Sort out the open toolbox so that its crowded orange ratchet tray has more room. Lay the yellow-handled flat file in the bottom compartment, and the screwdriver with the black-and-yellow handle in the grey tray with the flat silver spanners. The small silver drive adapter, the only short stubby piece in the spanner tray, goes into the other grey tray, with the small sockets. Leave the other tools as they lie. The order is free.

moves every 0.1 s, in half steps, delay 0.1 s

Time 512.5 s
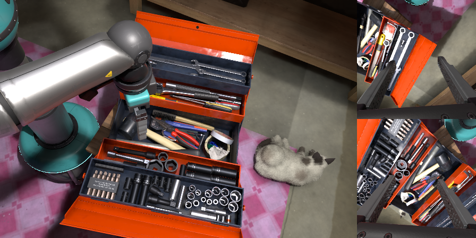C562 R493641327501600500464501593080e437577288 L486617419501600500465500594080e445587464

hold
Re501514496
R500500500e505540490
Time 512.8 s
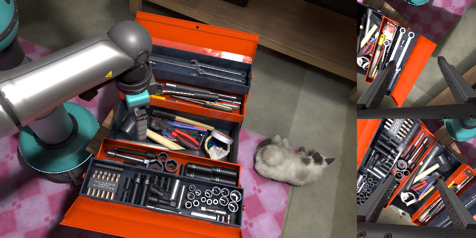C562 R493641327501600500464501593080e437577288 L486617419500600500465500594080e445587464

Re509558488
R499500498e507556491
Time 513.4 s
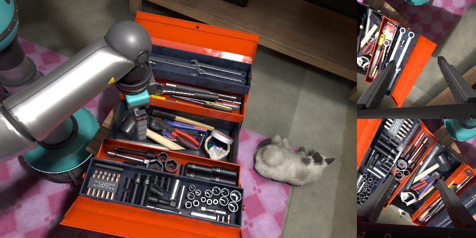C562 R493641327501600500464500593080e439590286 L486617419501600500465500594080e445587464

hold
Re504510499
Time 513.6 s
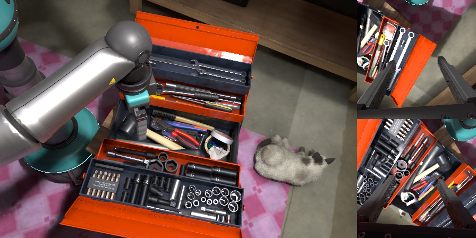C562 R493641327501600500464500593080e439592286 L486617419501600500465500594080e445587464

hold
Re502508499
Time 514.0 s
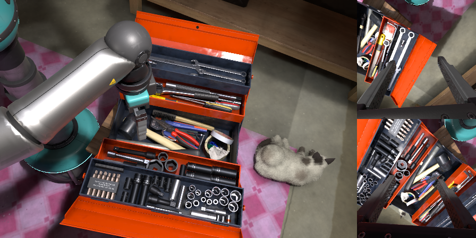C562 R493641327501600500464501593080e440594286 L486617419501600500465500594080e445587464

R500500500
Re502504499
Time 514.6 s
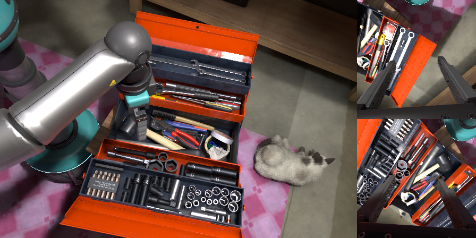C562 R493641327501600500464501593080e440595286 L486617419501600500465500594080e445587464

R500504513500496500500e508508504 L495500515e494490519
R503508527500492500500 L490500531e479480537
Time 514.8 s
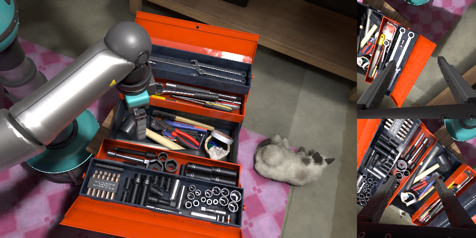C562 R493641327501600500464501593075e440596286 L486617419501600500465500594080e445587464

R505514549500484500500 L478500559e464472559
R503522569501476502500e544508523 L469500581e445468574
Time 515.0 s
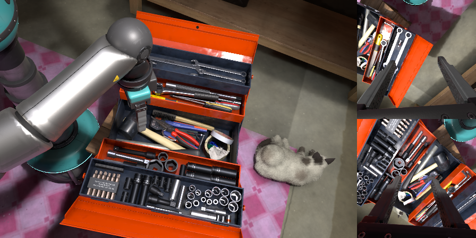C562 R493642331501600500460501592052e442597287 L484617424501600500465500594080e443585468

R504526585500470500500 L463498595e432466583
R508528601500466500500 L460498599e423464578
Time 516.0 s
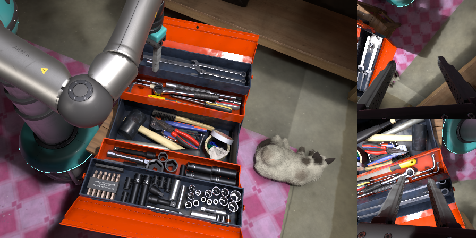C562 R497658382500600500415500552042e473605316 L471617456501600500465500594080e419576493

R505548581502466499500 L500500500
R505558568502466499500e518520557
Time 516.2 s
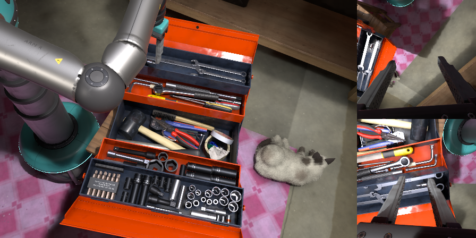C562 R498662392500600500409500541042e477607325 L472617456501600500465500594080e419576493

R505560551501470497500e511524549
R502556537501474497500e504530535
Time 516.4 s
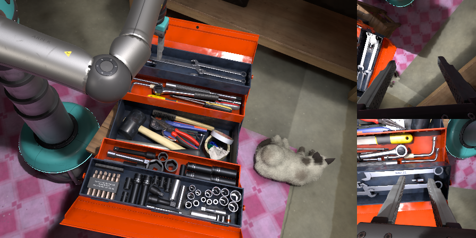C562 R498667397500600500405500532042e479610332 L471617456501600500465500594080e419577493

R500542525502482499500e500528523 L500500500
R500526513500488500500
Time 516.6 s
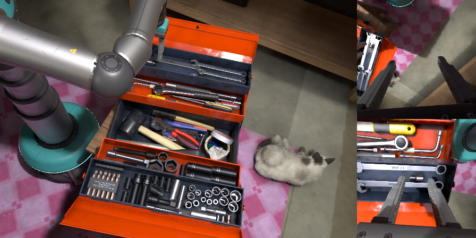C562 R498675402500600500402500520042e480613336 L472617456501600500465500594080e419576493

R502512506
hold
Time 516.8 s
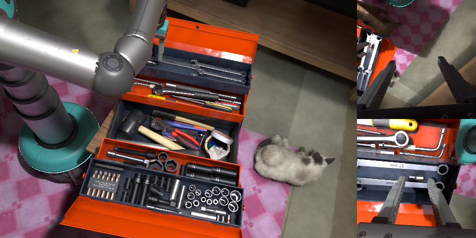C562 R498677403500600500401500517042e480615338 L472617456501600500465500594080e419576493

hold
R500500500
R499510504
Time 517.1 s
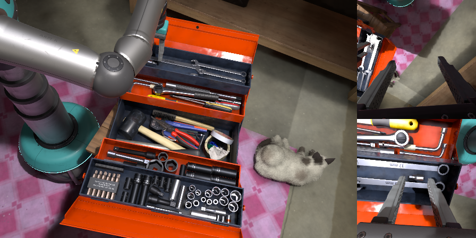C562 R498677403500600500401500517042e480615338 L472617456501600500465500594080e419576493

R500522506
R500530506
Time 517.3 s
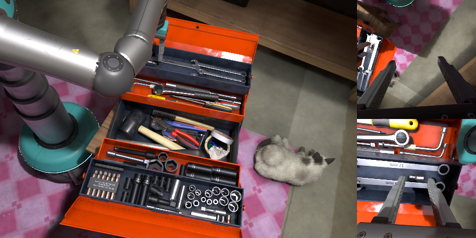C562 R498678404500600500401500517042e480616338 L471617456501600500465500594080e419576493

R499530504
R499526503
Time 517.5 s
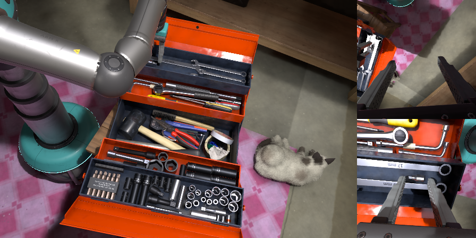C562 R498681404500600500401500517042e480617339 L472617456500600500465500594080e419576493

R501520502
R500512500
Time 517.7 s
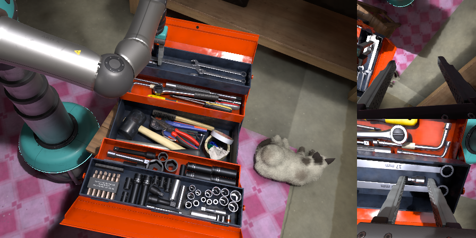C562 R498684405500600500401500517042e479619340 L471617456500600500465500594080e419576493

hold
hold
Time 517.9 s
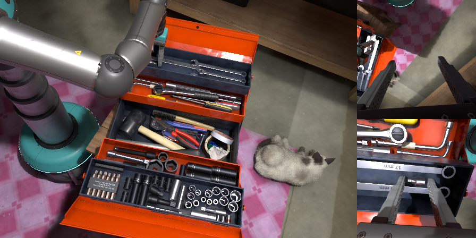C562 R498686405500600500401500517042e479619340 L472617456501600500465500594080e419576493

R500500500500500500460
R500500500500500500460
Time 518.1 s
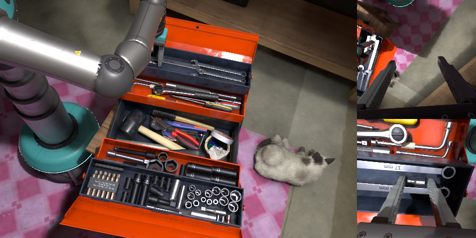C562 R498686405500600500401500517042e479619340 L471617456501600500465500594080e419576493

R500500500500500500462
hold
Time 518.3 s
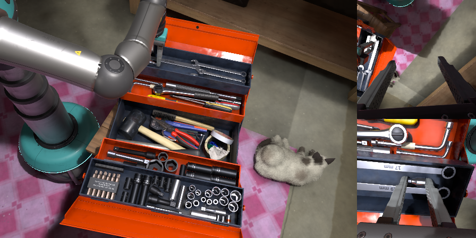C562 R498686405500600500401500517033e479619340 L472617456501600500465500594080e419576493

hold
hold
R500488500
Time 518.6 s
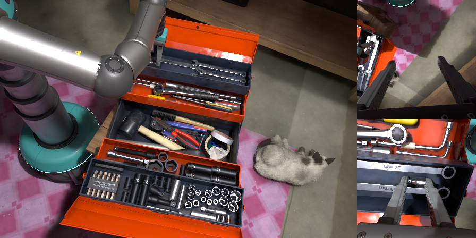C562 R498686405500600500401500517032e479619340 L472617456501600500465500594080e419576493

R499470498500502500500
R500442494500510500500
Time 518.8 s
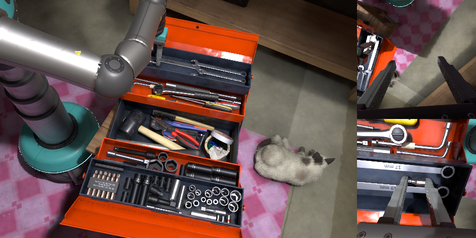C562 R498684405500600500401500517032e479619340 L472617456500600500465500594080e419576493

R498424482500518500500
R495436455499528498500
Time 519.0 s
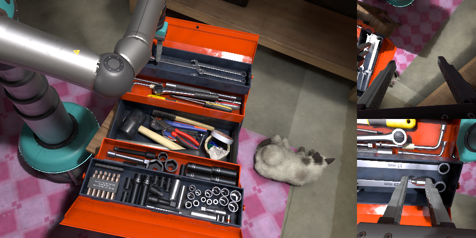C562 R498677404501600500402500522032e480617339 L472617456500600500465500594080e419576493

R489460426497534499500
R487482407497538499500
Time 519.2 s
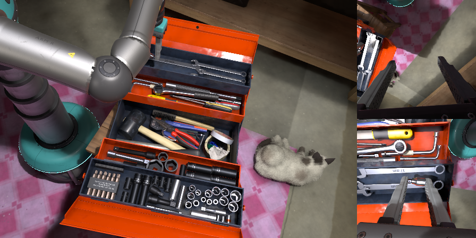C562 R498672400501600500405501530032e479613334 L472617456500600500465500594080e419576493

R486494399497538497500e465484411
R485500397497538497500e456484410
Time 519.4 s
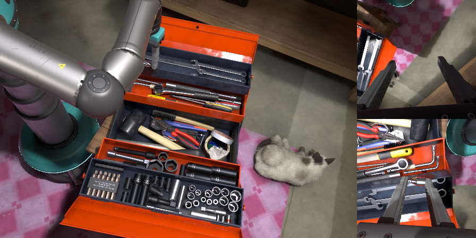C562 R496669387502600499411503546032e476612325 L472617456500600500465500594080e419576493

R487500396497538497500e452480417
R487500396497538497500
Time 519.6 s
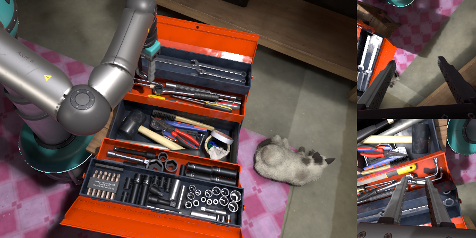C562 R495669378504600498417504556032e471610315 L472617456500600500465500594080e419576493

R485500397497538497500
R485500397497538497500
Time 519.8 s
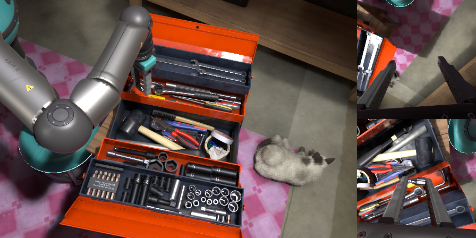C562 R493669364505600496429506570032e465608306 L472617456500600500465500594080e419577493

R485500397497538497500
R487498396497538497500
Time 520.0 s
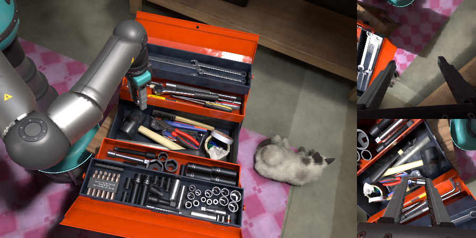C562 R491669353506600494440508579032e458606298 L471617456500600500465500594080e419577493

R485498397497536497500
R485500397497536497500
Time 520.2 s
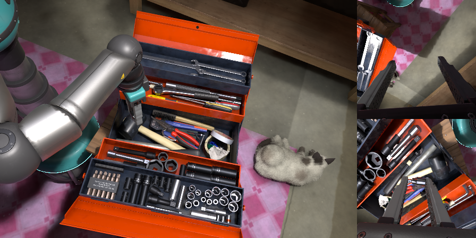C562 R490669344506600493449509585032e450603291 L472617456500600500465500594080e419577493

R485500397496538495500
R487500396496538495500
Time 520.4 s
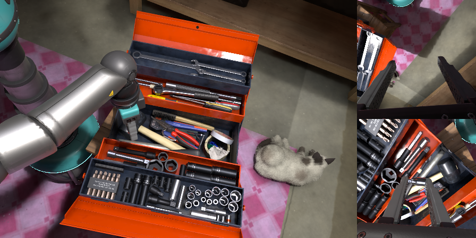C562 R488669333506599491461510591032e441599287 L471617456500600500465500594080e419577493

R488502398497538497500
R487512409497536497500
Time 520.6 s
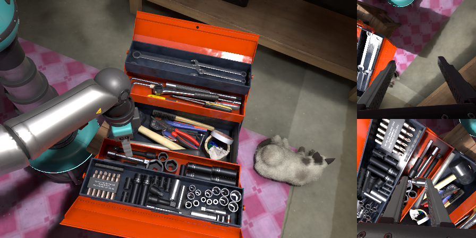C562 R486669318507599489478512597032e433596283 L471617456500600500465500594080e419577493

R488524424497530497500
R491528450497522499500
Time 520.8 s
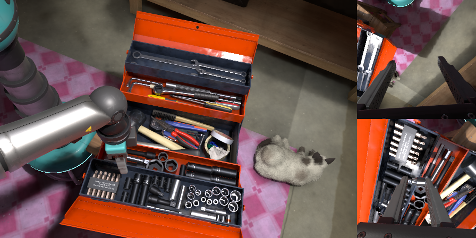C562 R485670311506599488488513598032e427593282 L471617456500600500465500594080e419577493

R496526476500512500500
R499516492500504500500
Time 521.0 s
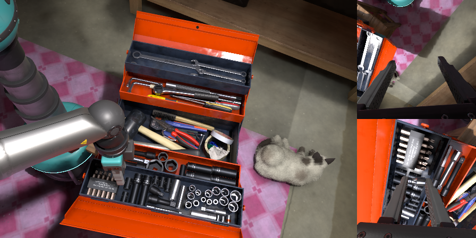C562 R484674304505599486498514599032e425592282 L471617456501600500465500594080e419577493

hold
hold
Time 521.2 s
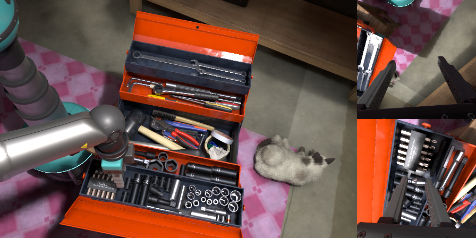C562 R484676303505599486499514599032e425592282 L472617456500600500465500594080e419577493

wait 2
R499508498
R499516496
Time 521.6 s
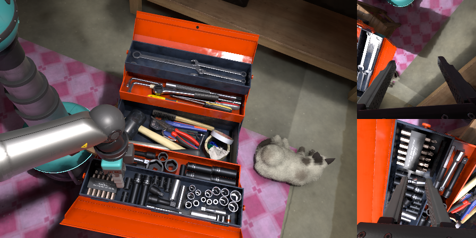C562 R484676304505599486499514599032e425592282 L472617456501600500465500594080e419577493

R498522494
R500524494
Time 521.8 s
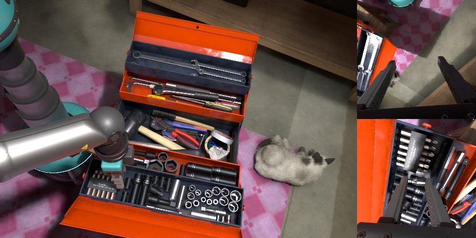C562 R484677303505599486499514599032e425592282 L471617456501600500465500594080e419577493

R499522496
R500520500
